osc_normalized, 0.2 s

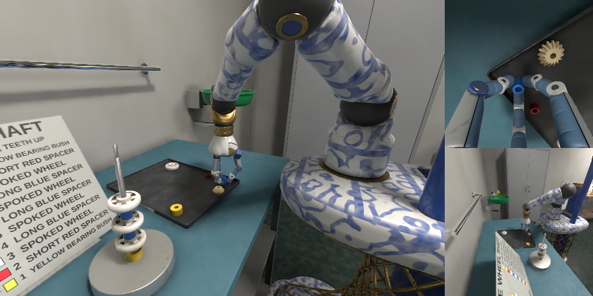R 406 65 19, -2 1 -100, 93 38 -1, 16, tips 0 -17 147, 13 7 147, -14 8 147. Base. Camera 147 603 338, 41 -85 -34, -90 -44 1

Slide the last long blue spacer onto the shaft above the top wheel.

[0.000, 0.000, 0.000, 0.000, 0.000, 0.000, 1.00, 0.000, -0.007, -0.007, 0.005, 0.005, -0.005, -0.008, 0.007, -0.005, 0.000, 0.000, 0.000]
